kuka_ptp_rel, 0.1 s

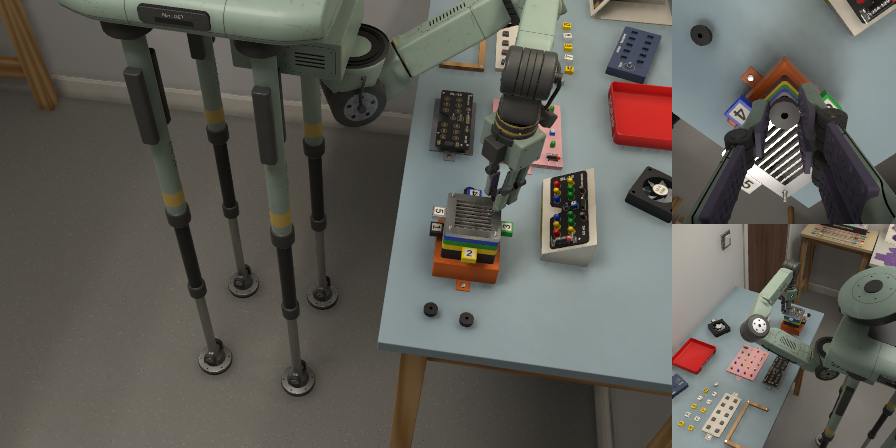R joints -29 117 64 112 54 101 -141, 523 -228 137, 0 0 -100, 74 -67 0, 22. Torso joints 548. Base. Camera 443 -1081 1025, -15 63 -77, 97 22 0

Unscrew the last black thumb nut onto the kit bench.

PTP_REL {A1 -0.23, A2 0.49, A3 0.19, A4 -0.04, A5 -0.33, A6 -0.36, A7 -2.60}
GRIP(16.4)
